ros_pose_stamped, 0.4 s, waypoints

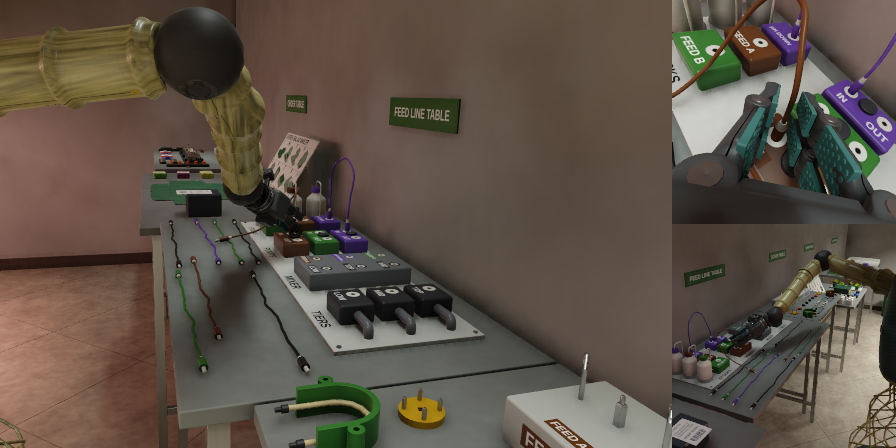R 862 -87 80, 76 44 -48, 50 -86 0, 20. Camera 214 -1279 378, 54 82 -22, 84 -54 4
pose: {position: {x: 0.8620, y: -0.0874, z: 0.0798}, orientation: {x: -0.832, y: -0.225, z: -0.490, w: 0.132}}
gripper: {position: 0.0203}

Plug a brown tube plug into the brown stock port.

pose: {position: {x: 0.8178, y: -0.0998, z: 0.1126}, orientation: {x: -0.853, y: -0.207, z: -0.466, w: 0.113}}
